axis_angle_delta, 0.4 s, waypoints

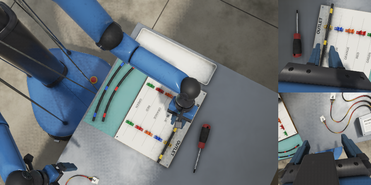R 463 -212 1008, 27 23 -94, 7 -97 -22, 94. L 624 221 946, 24 -36 -90, -95 -28 -14, 26. Base. Camera 597 63 2153, -13 11 -98, 72 69 -2

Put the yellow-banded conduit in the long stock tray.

right position: 0.0 0.0 0.0
left position: 1.0 -1.9 -6.2; rotation: -0.49 -0.53 -0.70 2.5
base: 0.0 0.0 0.0
